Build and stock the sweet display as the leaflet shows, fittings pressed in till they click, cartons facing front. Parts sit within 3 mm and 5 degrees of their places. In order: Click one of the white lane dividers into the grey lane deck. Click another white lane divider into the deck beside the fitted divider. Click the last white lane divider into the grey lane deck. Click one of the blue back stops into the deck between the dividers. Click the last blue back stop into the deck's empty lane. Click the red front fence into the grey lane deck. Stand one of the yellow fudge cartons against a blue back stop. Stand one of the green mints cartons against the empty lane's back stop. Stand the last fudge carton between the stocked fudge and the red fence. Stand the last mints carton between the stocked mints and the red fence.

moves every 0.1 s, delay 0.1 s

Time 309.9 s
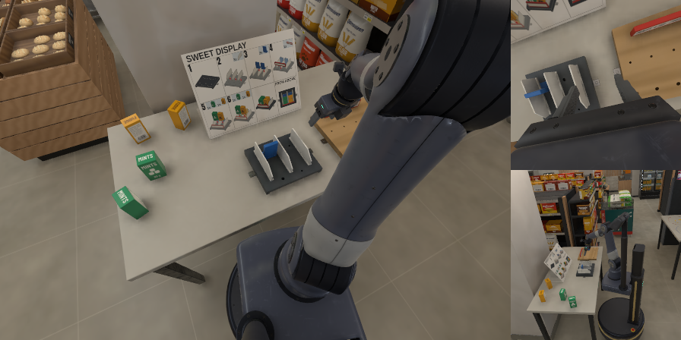C558 R560624375486595530591500542069e544523291 E491558

R558501520
R558501520
R558500521
R557500520501500500500
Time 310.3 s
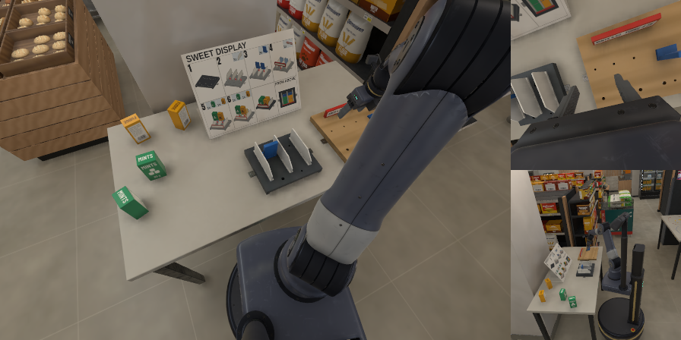C558 R585624384487595529591500542069e556530302 E491558

R558500520
R558500521
R556501520
R551505518
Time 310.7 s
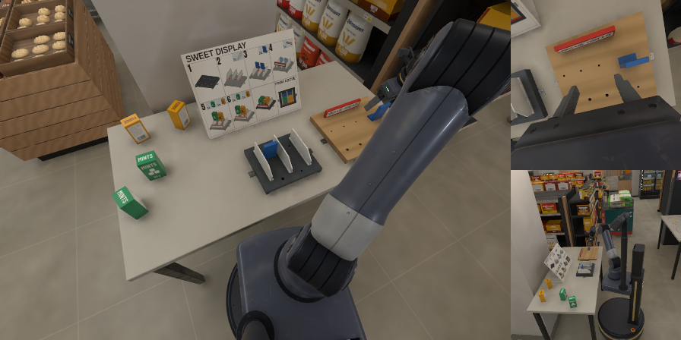C558 R610624393486594530591500542069e570541312 E491558

R541508514
R527508509
R513506505
R504502501
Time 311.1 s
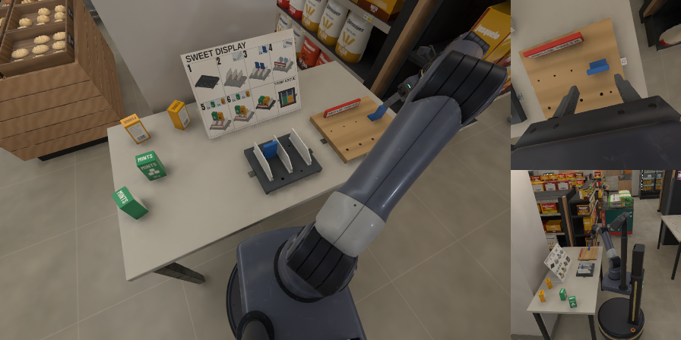C558 R628627399486594530591500542069e581554320 E491558

hold
hold
R499499500
hold
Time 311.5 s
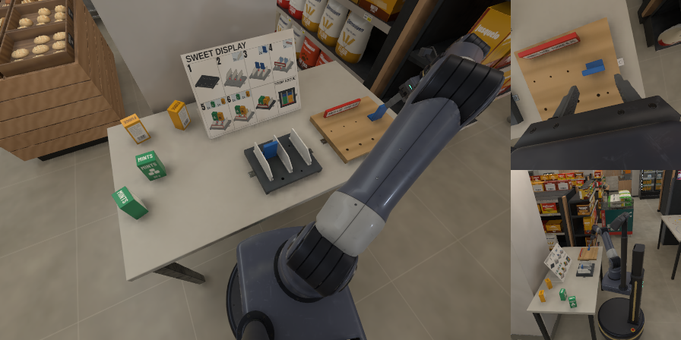C558 R629628400486594530591500542069e582555320 E491558

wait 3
R499499499
R498499498
hold
hold
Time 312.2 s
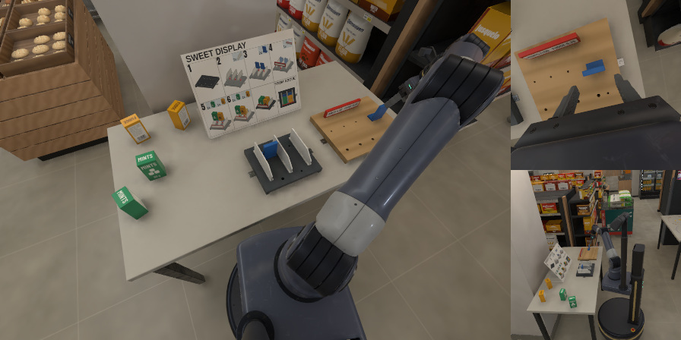C558 R629628400487594530591500542069e582555320 E491558

hold
R499501501
R498504503
R496510506
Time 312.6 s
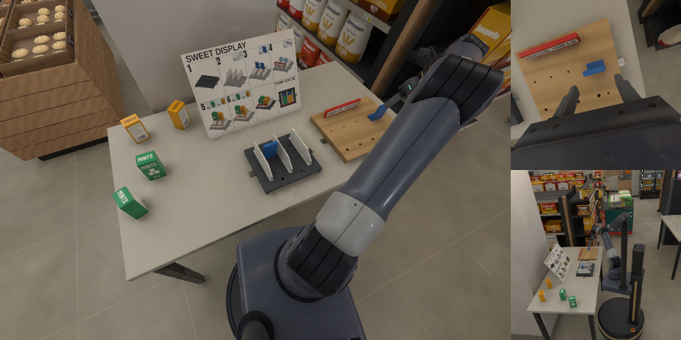C558 R628628400487594530591500542069e582555320 E491558

R495515509
R494518511
R494518511501499500500
R495513508
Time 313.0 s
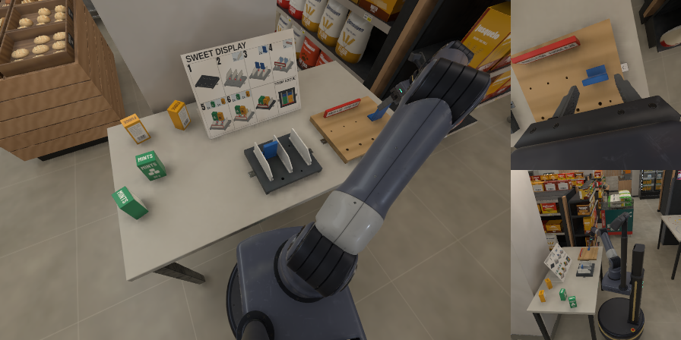C558 R627635404486594530591500542069e582558323 E491558

R497506504
R499501501
hold
R500499499500500500460
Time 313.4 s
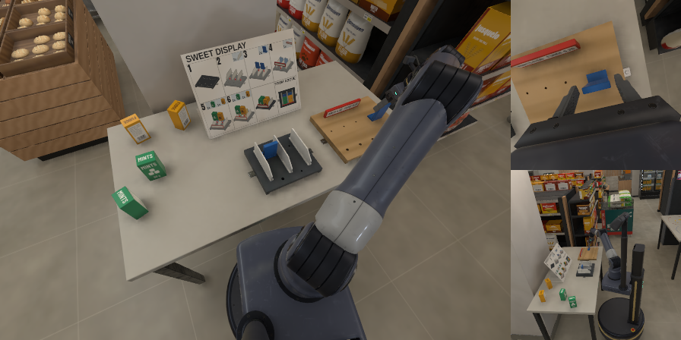C558 R626638406486594531590499543069e583561325 E491558

R499499499500500500460
R499499499500500500460
R500499499500500499460
R500499499500500499490
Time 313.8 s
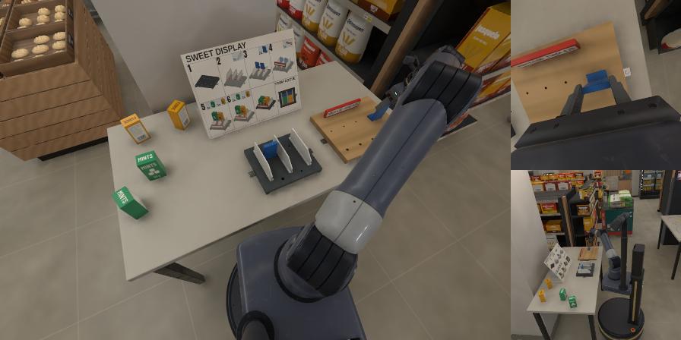C558 R626638406486594531590499543049e583561325 E491558

R499499499500500500490
R499499499500500500490
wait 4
R500496499
R500490499
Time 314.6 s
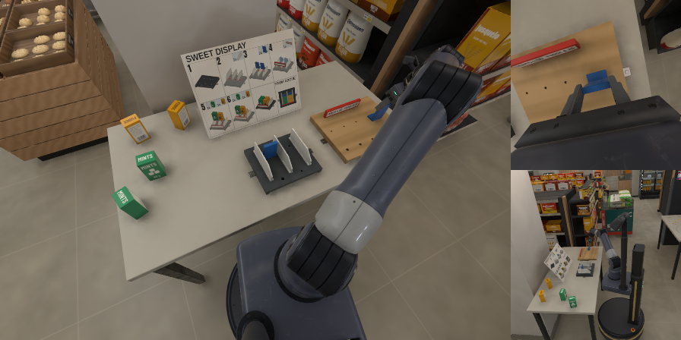C558 R626638406487594530590499543049e582560325 E491558

R499478499
R496467498
R487461494
R476462489
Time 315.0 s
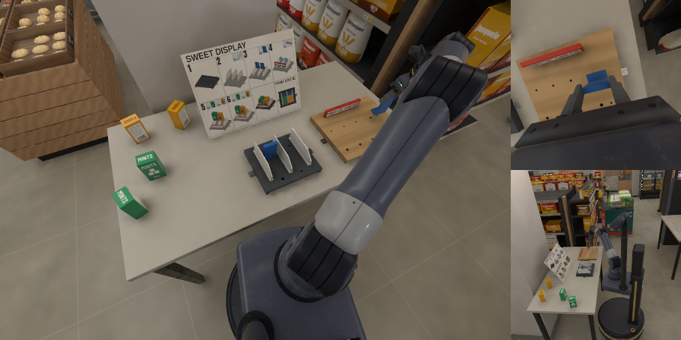C558 R624628406487594531590499543049e581558324 E491558

R461473483
R450485479500500501500
R445494476
R443497475
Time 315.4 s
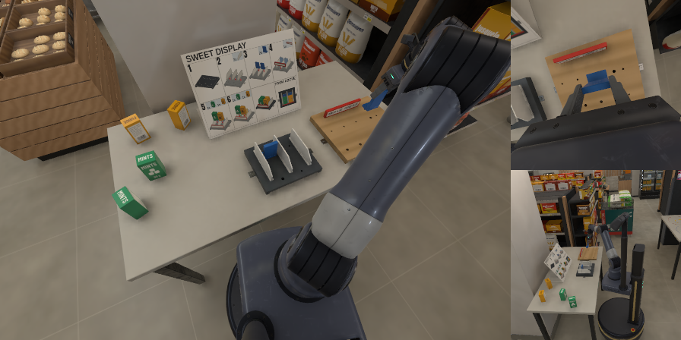C558 R607618399487594531591499543049e570543315 E491558

R443498475
R443499476
R443499476
R443499475500501500500
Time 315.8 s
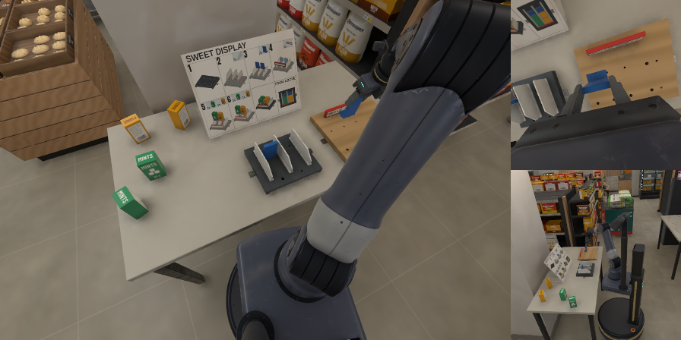C558 R582618388487594531591499542049e556530304 E491558

R444499475
R443499476
R443499476
R445499476
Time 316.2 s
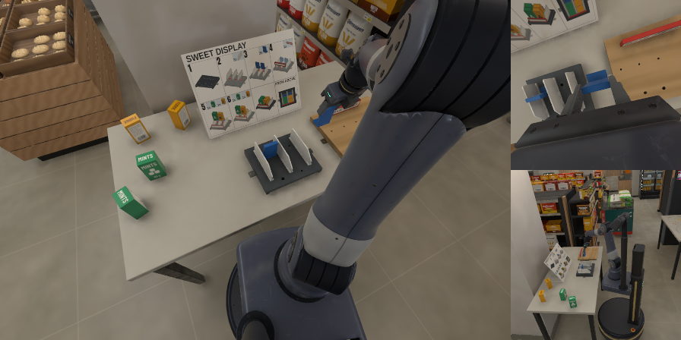C558 R558618378487594531591498541049e544523291 E491558

R447499477
R451499479
R465502485
R478506491
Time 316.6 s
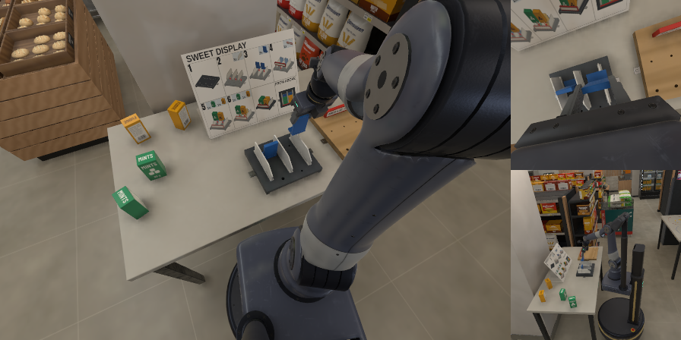C558 R536618369487594531591499541049e537521279 E491558

R491515496
R497524498
R500529500500500501500
R500529500
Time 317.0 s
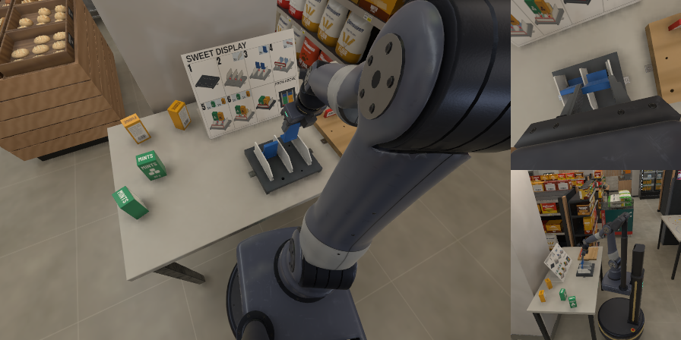C558 R532626367487594531591499542049e536521280 E491558

R501520500
R501510499
R501504499
hold
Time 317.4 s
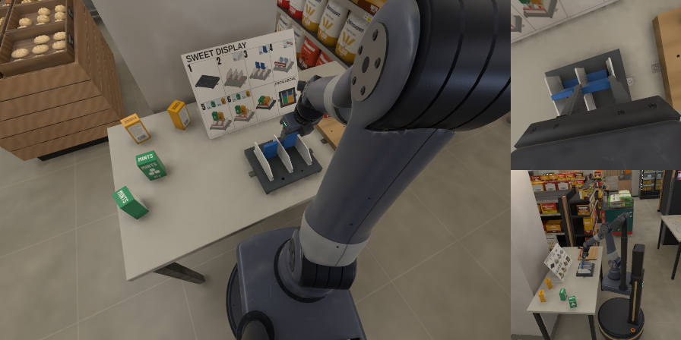C558 R532634367486594531591500542049e536522287 E491558

R500499500
hold
hold
hold
R501500500
hold
R501500500
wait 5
R501501499
R501503499
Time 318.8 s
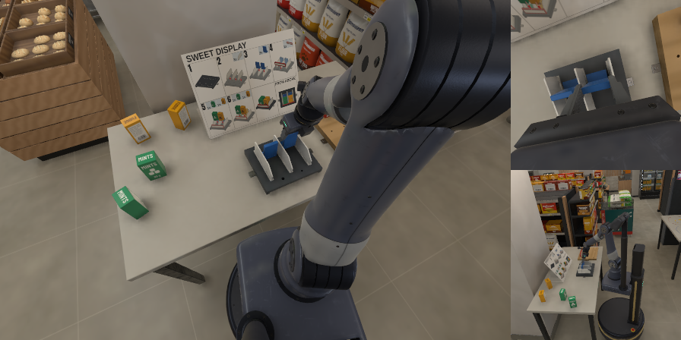C558 R532634367486594531591500542049e536522287 E491558

R500504499
R500504499
R500505499
R500506499
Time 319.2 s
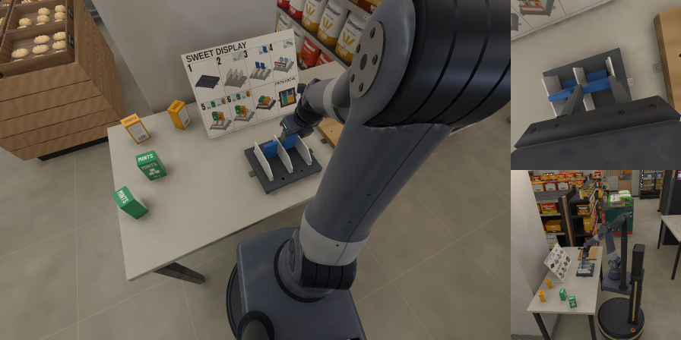C558 R532636367486594531591500542049e537522288 E491558

R500508500
R501509500
R501509500
R501510499500500499500
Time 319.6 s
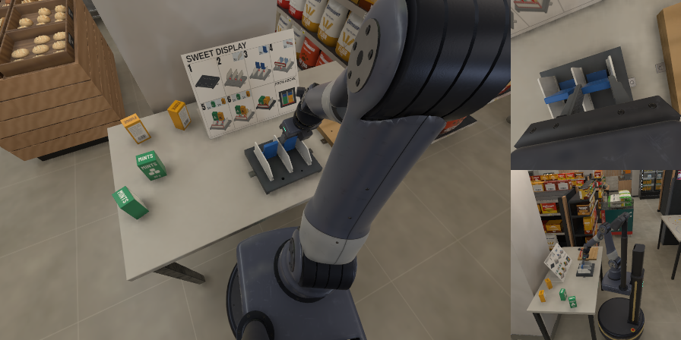C558 R532638367486594531591500542049e537523291 E491558

R500513499499500499500
R501515500
R501516500
R501515500
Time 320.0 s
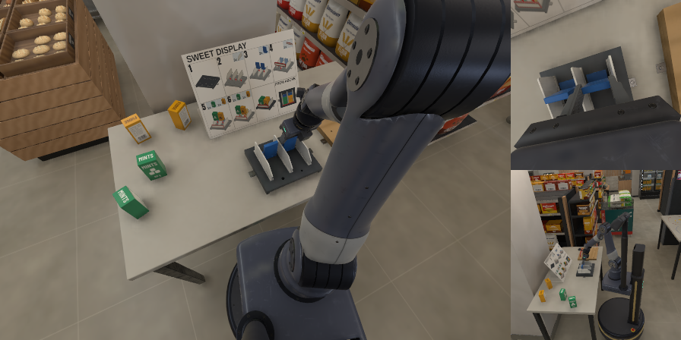C558 R532639368486594532591500542049e537523292 E491558

R501509500
R501503500
R501500500
R501497500
hold
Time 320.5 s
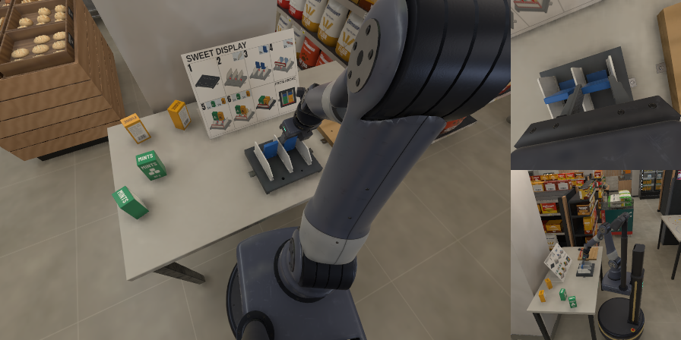C558 R532638367486594531591500542049e537523291 E491558

hold
hold
R501498500499500499517
R501500500
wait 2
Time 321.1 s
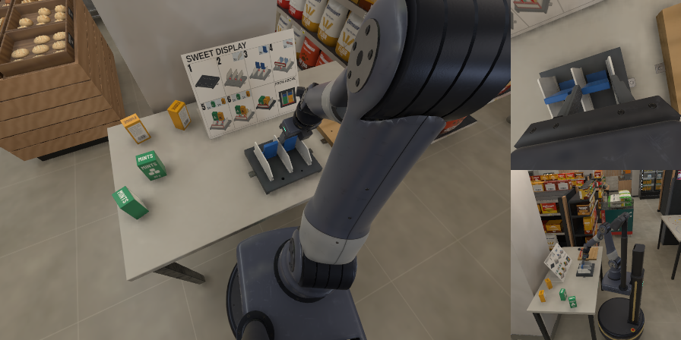C558 R532638367486594531591500542061e537523291 E491558

R500495499500500500500
R500489499
R501483500500501500500
R503482502499502500500
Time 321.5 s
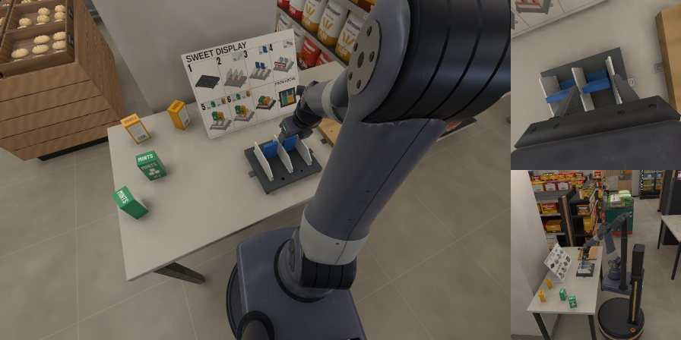C558 R532636367487594531591499542066e537523289 E491558

R509488508498508500500
R516495515497515500464
R524500522496523500500
R530501527495528500500
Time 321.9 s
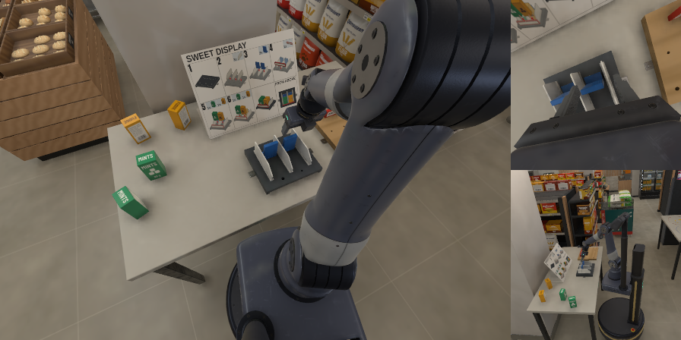C558 R536631371490595530595500530060e537522289 E491558

R533500530495531500500
R533500530497533499500
R533500530498533498500
R533500530499532498500
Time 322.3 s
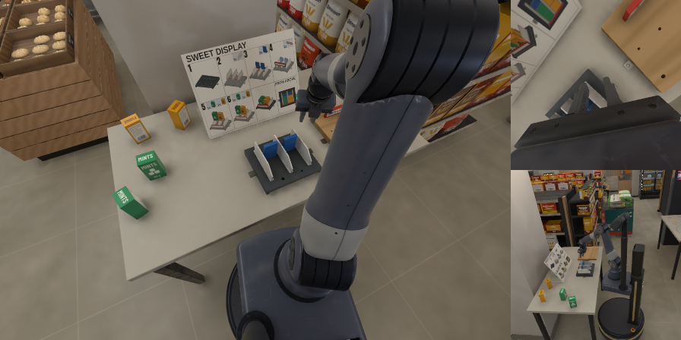C558 R549631383502597524599501486030e539526300 E491558

R533500531500533498500
R534500530501533497500
R534502530503533496500
R532504530504532496500
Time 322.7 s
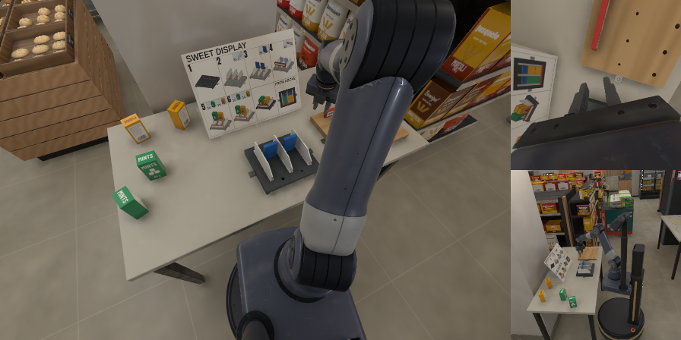C558 R564631396516597519581498441030e543533313 E491558

R529512527504528496500
R525519522504524497500
R517517513503516498500
R508510506502508498500
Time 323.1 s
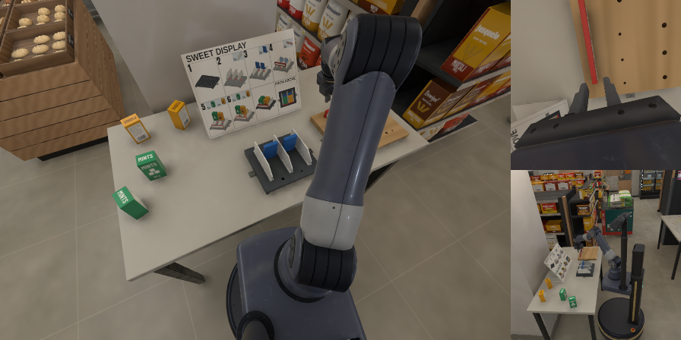C558 R576636408528595514549498413030e546543326 E491558

R502504502
hold
R500499499501500500500
hold
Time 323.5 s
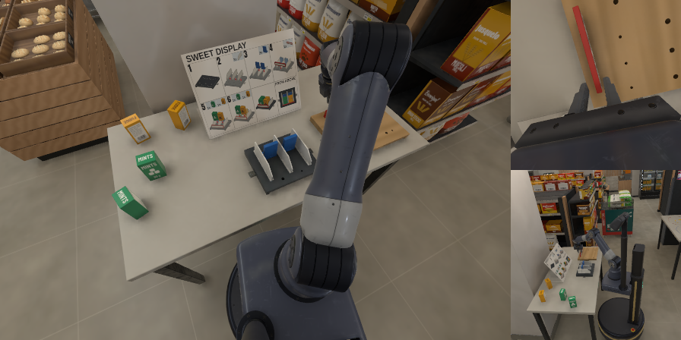C558 R578639410531594513542499409030e547546329 E491558

hold
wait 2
R500499498
hold
hold
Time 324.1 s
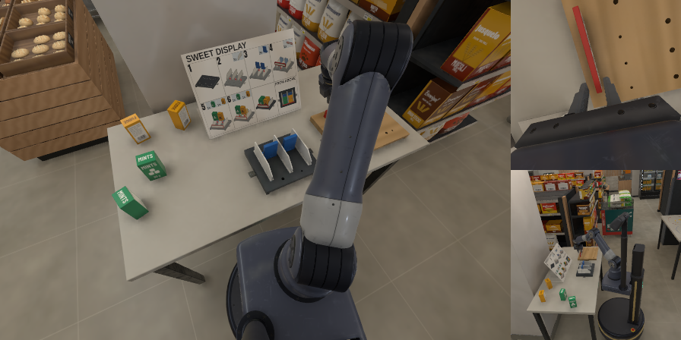C558 R578639410530594514542499409030e547545328 E491558

hold
R501500500
R503502500
R507507502
R511512504
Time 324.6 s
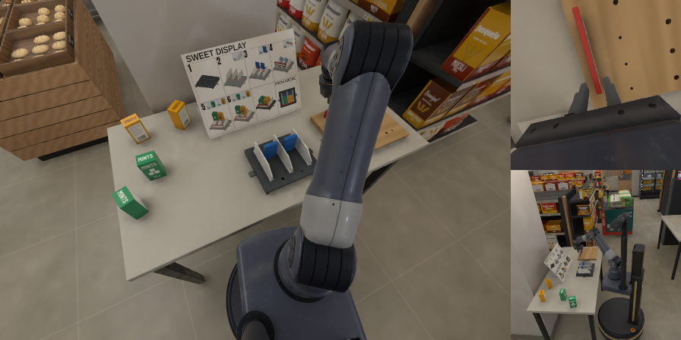C558 R579640410531594514542500409030e547546329 E491558

R514516506500500501500
R517518507
R516518507
R512514505
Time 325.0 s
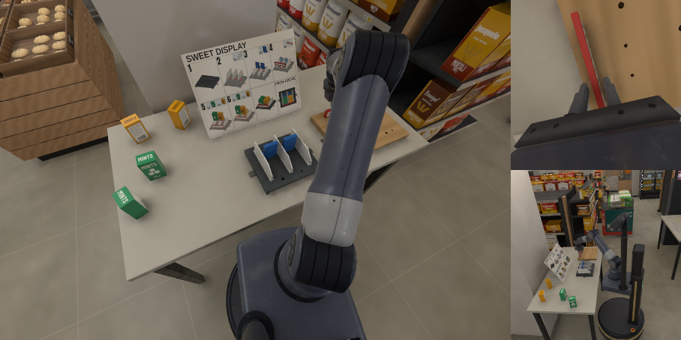C558 R586648413530595513542500409030e550551333 E491558

R508508502
R505503501
hold
R500500499
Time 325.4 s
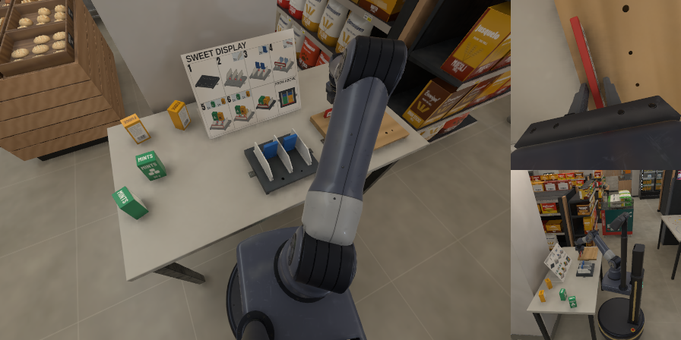C558 R589651414530595514542500409030e553554335 E491558

R500500499500500500470
hold
hold
hold
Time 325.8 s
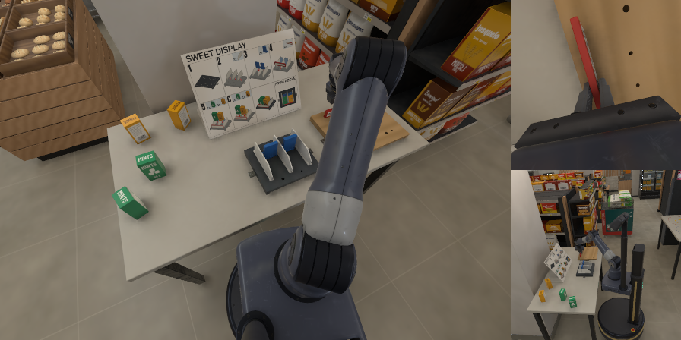C558 R589651414530595514542500409012e553555335 E491558

hold
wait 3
R499496499
R499490499
R500477499
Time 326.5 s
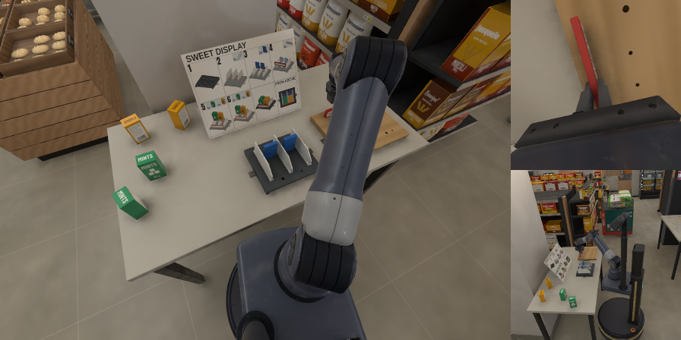C559 R589650414530595513542500409011e553554335 E491558

R500465498
R497456494
R492454489
R483462477
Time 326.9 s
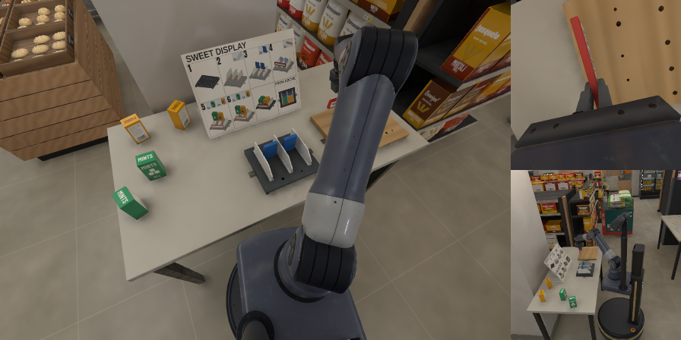C559 R588635413530595514542500409011e551549331 E491558

R475474464
R468487455
R465495451
R463498449
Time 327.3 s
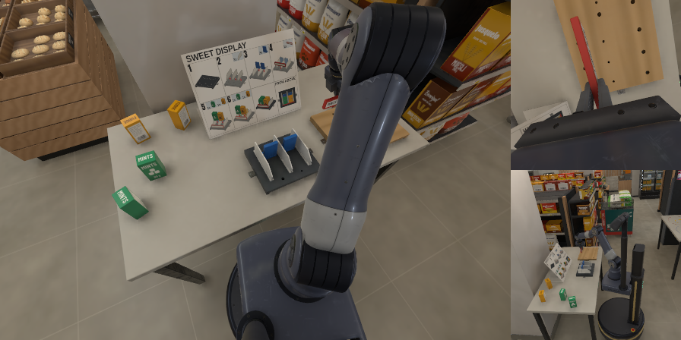C558 R576626397530594514542500409011e545536317 E491558

R463499449500500501500
R463500449
R464500449
R464500450
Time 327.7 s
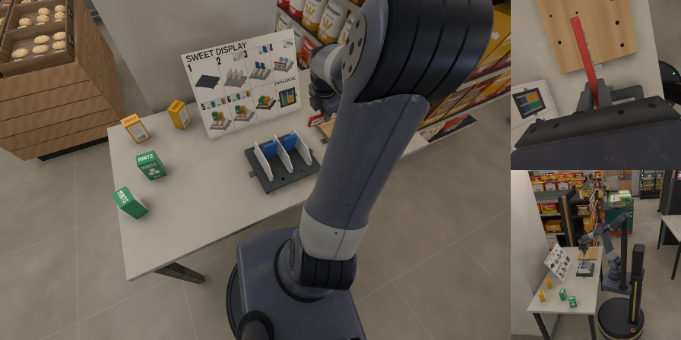C558 R560626376529594514542501409011e538526299 E491558

R464501450
R463507449
R463516450
R464527452
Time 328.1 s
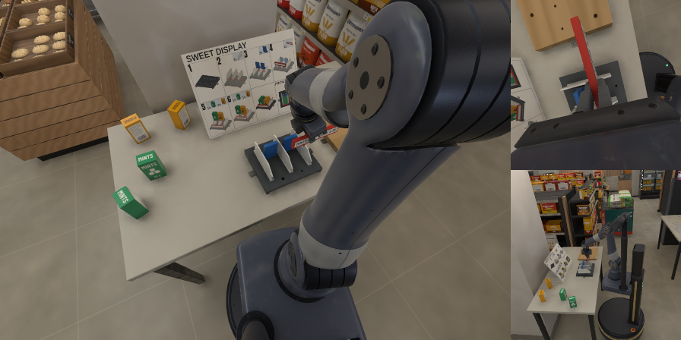C558 R544628354529594514542501409011e534521282 E491558

R468535457
R476536468
R484532479500500501500
R492522489
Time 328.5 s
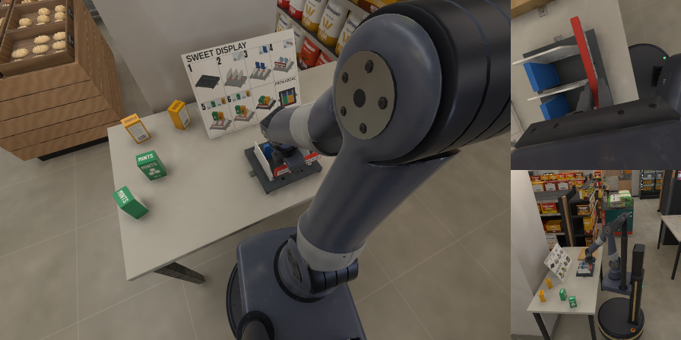C558 R532642338529594514542500409011e531521280 E491558

R498511496
R500504500
hold
hold
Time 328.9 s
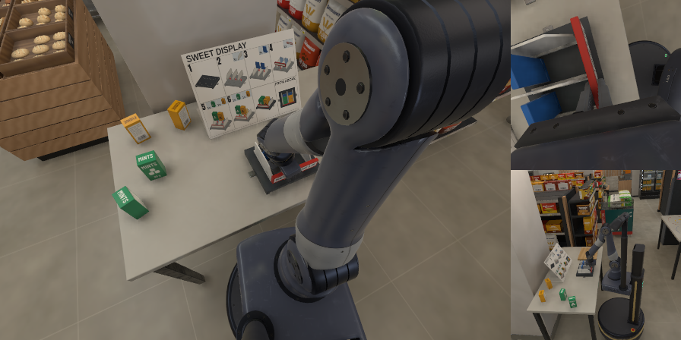C558 R531647336529595514542501409011e529522284 E491558

hold
hold
hold
R501500500
hold
R501500500
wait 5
R500499502
R499499504
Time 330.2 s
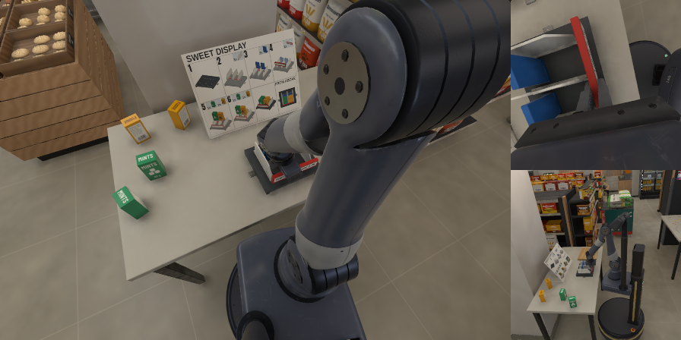C558 R531647337529595514542501409011e529522284 E491558

R499501503
R500502501500500499500
R501503500
R500504500
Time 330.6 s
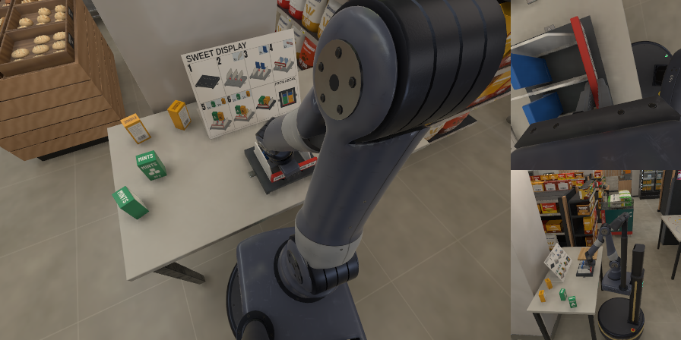C558 R531648338530594514542500409011e528522286 E491558

R500505500
R501506499
R501507499
R500508500
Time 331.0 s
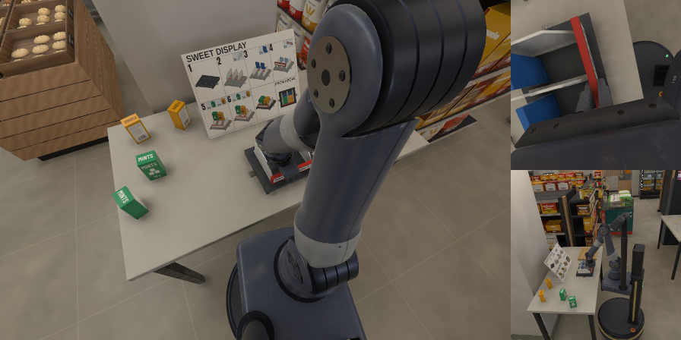C558 R531650338530594514542500409011e528523288 E491558

R500509500
R500510499
R501513500
R501516500
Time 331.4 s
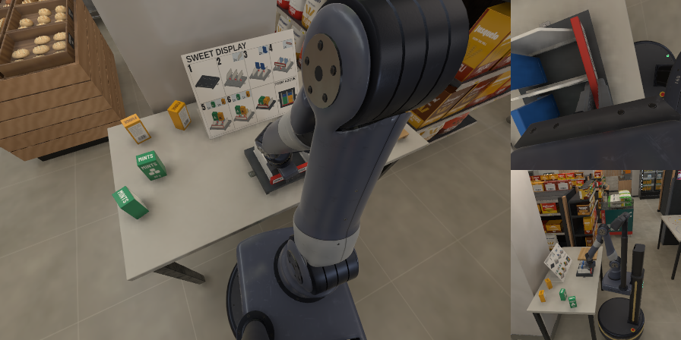C558 R530652338530594514542500409011e526523291 E491558

R501517500
R501515500499500501500
R501508500
R501502500
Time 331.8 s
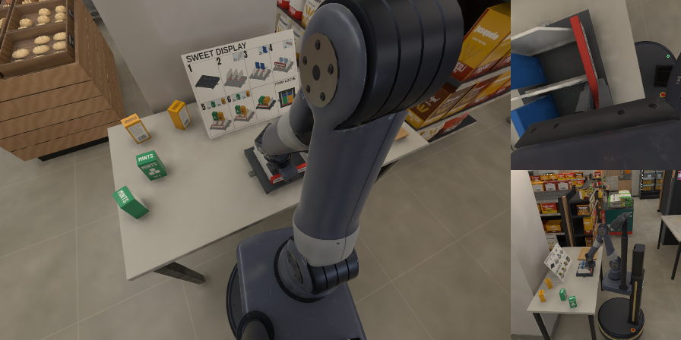C558 R531652338530594514542500409011e526524292 E491558

R501498500
R500496500
hold
R500495500
hold
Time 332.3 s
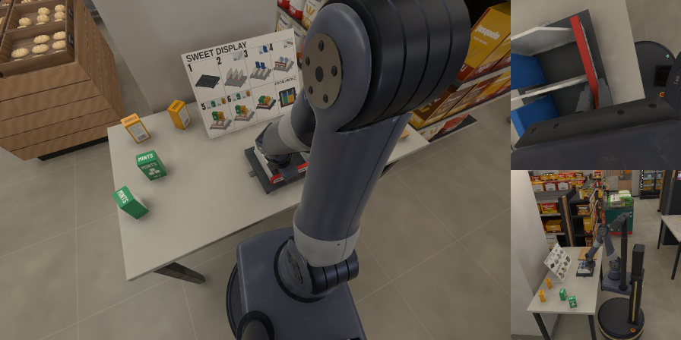C558 R531652338530594514542500409011e527523290 E491558

hold
R500497500500500501517
R500499500
hold
hold
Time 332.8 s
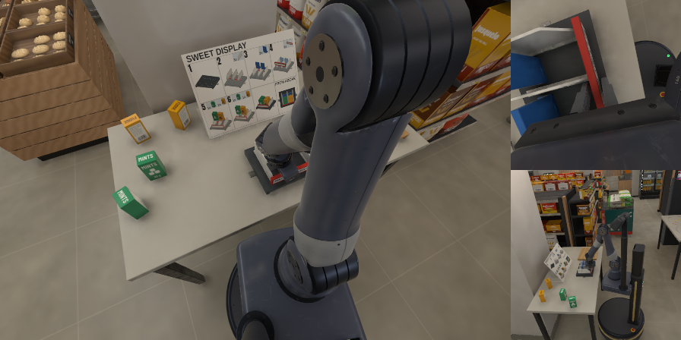C558 R531652338530594514542501409028e527523290 E491558

R501497499
R501491499
R501479500
R500467501500500500534
